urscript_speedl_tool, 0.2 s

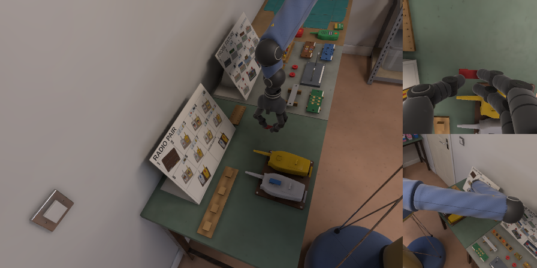R 165 867 708, -1 100 0, 89 1 -45, 17, tips 0 -20 176, 15 22 179, -15 16 177. Base. Camera 979, -12 78 62, 99 15 0

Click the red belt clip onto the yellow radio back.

speedl(in_tool([-0.211, 0.166, -0.001, 0.00, -0.02, -0.11]), a=5)
rq_move(252)
set_thumb([0.000, 0.000, 0.000])
set_index([0.000, 0.000, 0.000])
set_middle([0.000, 0.000, 0.000])
set_base([0.000, 0.000, 0.00])
